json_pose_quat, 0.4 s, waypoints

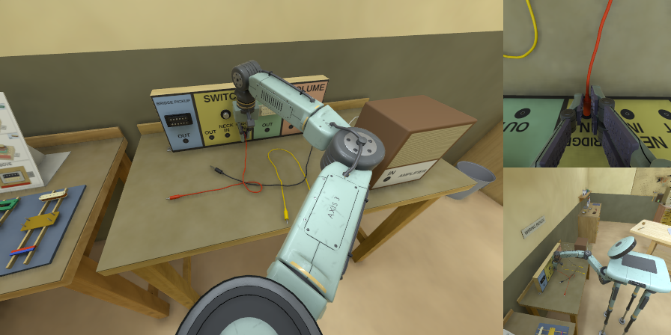R 853 4 63, 21 5 -98, -21 98 0, 11. Base. Head -2 45. Camera 237 -3 484, 71 -2 -70, -3 -100 0
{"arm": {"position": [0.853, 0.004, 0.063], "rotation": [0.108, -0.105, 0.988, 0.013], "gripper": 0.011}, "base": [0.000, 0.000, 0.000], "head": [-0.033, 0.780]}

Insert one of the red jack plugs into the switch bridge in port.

{"arm": {"position": [0.860, 0.006, 0.063], "rotation": [0.121, -0.106, 0.987, 0.012], "gripper": 0.000}, "head": [-0.032, 0.779]}
